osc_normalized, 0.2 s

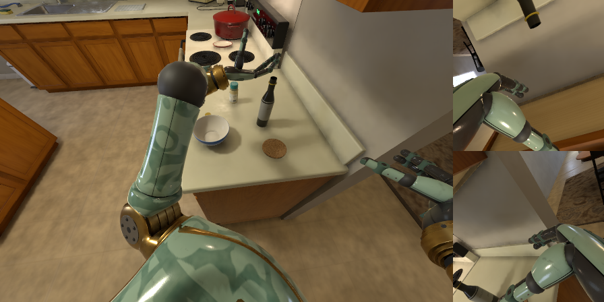R 378 -86 1215, 55 80 -25, 78 -59 -21, 81, tips 13 -10 103, 18 89 104, 3 90 105. L 523 248 1259, 61 -18 77, -39 78 49, 81, tips 13 10 103, 18 -89 104, 3 -90 105. Camera 113 44 1428, 45 35 -82, 61 -79 0

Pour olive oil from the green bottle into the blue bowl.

[0.000, 0.000, 0.000, 0.000, 0.000, 0.000, -1.00, 0.000, 0.000, 0.000, 0.000, 0.000, 0.000, 0.000, 0.000, 0.000, 0.051, 0.037, 0.004, -0.754, 0.027, -0.058, -1.00, 0.000, 0.000, 0.000, 0.000, 0.000, 0.000, 0.000, 0.000, 0.000]
